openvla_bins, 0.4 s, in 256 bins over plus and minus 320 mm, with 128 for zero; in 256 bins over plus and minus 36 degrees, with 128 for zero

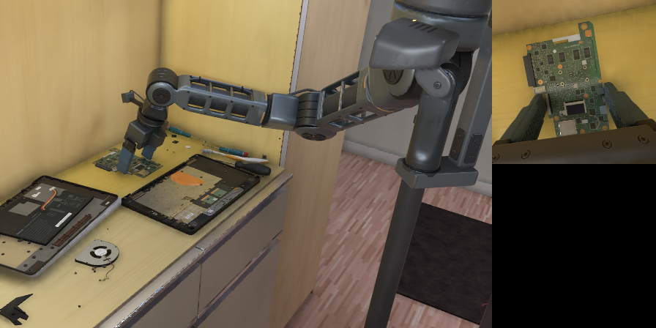R -273 -9 1417, -38 73 56, 48 -36 80, 85. Camera 1467, 10 -88 -46

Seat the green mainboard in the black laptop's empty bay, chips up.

128 128 128 128 128 128 209
